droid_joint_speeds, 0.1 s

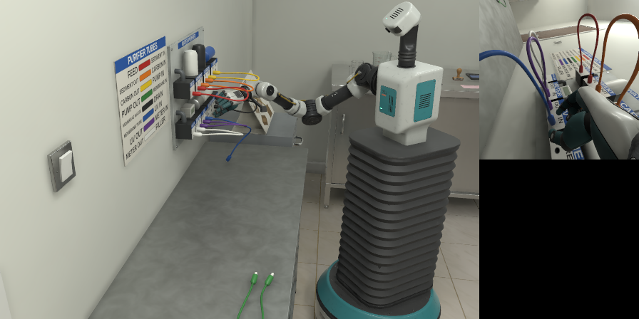R joints 27 44 104 57 -42 -47, 638 -396 1044, 79 -17 -59, 52 69 50, 17, tips 15 24 124, 16 69 125, 6 43 72, -10 41 63, -22 40 55. Torso joints 296. Base. Camera 1393 1348 1668, -41 -82 -40, -90 44 0

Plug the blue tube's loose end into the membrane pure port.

[-0.32, 0.24, 0.21, -0.52, 0.04, 0.89, 0.82, 0.000, 0.000, 0.000, 0.000, 0.000, 0.000, 0.000, 0.000, 0.000, 0.000, 0.000, 0.000, 0.003, 0.002, 0.010, 0.000, 0.000, 0.000, 0.00]
